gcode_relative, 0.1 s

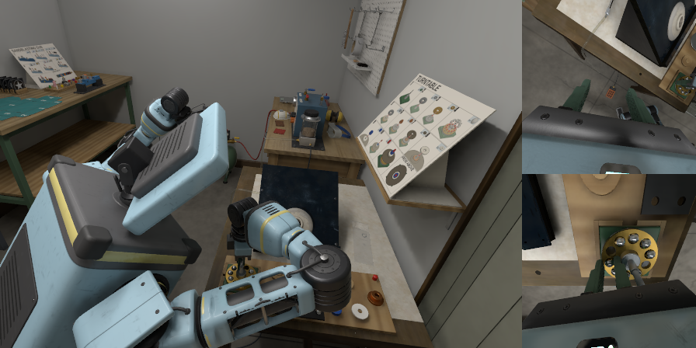R 409 -86 54, 0 0 -100, -52 -85 0, 19. L 484 272 280, 38 -19 -91, -42 -91 1, 65. Base. Camera 26 -570 756, 58 64 -51, 77 -63 8

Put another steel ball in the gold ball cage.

T1 G91 G1 X0.0 Y0.0 Z6.8 A0.0 B0.0 C0.0 S18.8
